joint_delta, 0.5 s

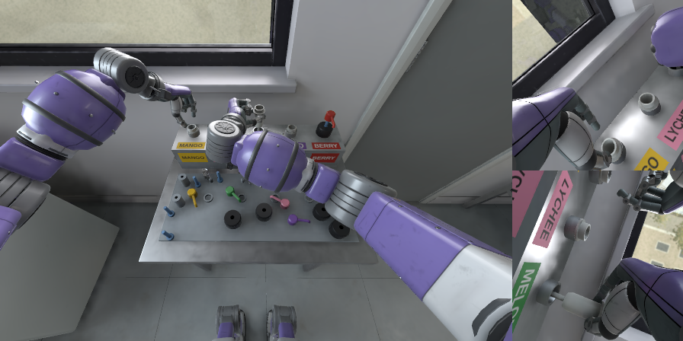R joints 74 5 -69 87 -27 -85 0, 619 -3 194, 60 -74 -32, 78 63 1, 13, tips 16 26 124, 16 63 126, 7 45 63, -10 43 56. L joints 79 43 -45 87 56 -67 11, 622 216 172, 1 -1 -100, -94 35 -1, 22, tips 15 -21 124, 15 -73 126, 6 -43 74, -10 -40 66. Torso joints 434. Base. Head 0 55. Camera 157 0 546, 57 0 -82, 0 -100 0

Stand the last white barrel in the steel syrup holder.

R483499474457481529549487t502518495i502481494m500500500r500500500 L500500500500500500500499t500500500i500500500m500500500r500500499 B500500500 E500500
